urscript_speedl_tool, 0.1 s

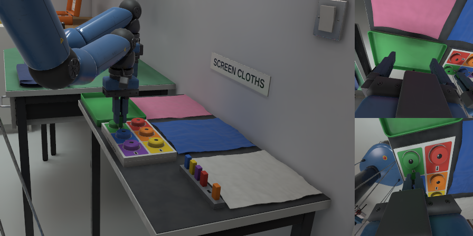R -141 406 1089, 0 100 0, 92 0 39, 11. L -147 342 1332, 0 100 0, 38 0 -93, 94. Base. Camera 472, 2 34 94, 100 -7 0

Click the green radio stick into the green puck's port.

speedl(in_tool([0.011, 0.003, 0.003, 0.00, 0.00, 0.00]), a=5) # right
rq_move(254) # right
speedl(in_tool([0.000, 0.000, 0.000, 0.00, 0.00, 0.00]), a=5) # left
rq_move(0) # left
set_base([0.000, 0.000, 0.00])
